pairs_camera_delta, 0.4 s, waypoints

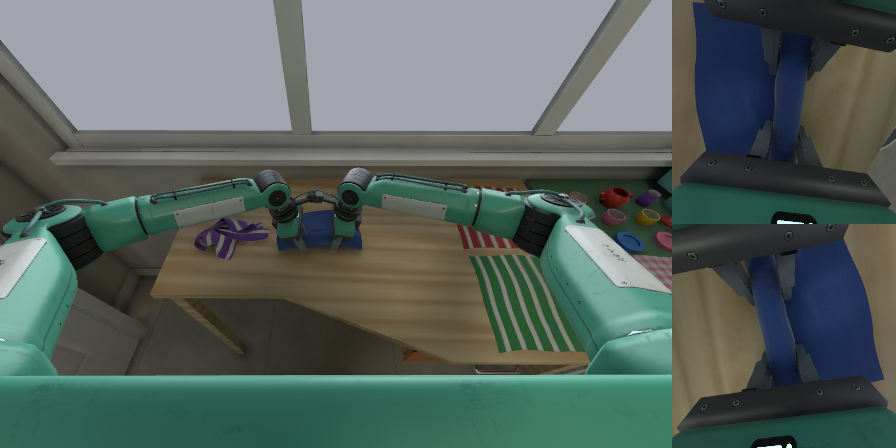R -5 45 771, -25 62 75, -2 -77 63, 34. L -92 49 767, 26 61 74, 1 77 -64, 33. Base. Head 0 52. Camera 1395, 0 -61 -79

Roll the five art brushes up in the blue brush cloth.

R: position x=-1 y=+7 z=-11 rotation rx=-6.6 ry=+0.3 rz=-0.1 grip=-4 | L: position x=+0 y=+7 z=-10 rotation rx=-6.4 ry=+0.3 rz=+0.1 grip=-3 | base forward=+0 left=+0 turn_left=+0.0
